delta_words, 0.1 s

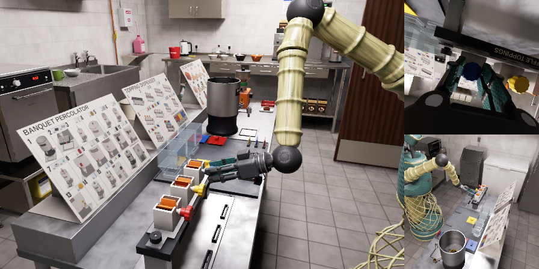R 41 449 783, -90 34 28, -29 0 -96, 38. Base. Camera 614, 0 38 93, 100 0 0

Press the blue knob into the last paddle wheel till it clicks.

R left 1 tipaway 0 close 11 B500500500
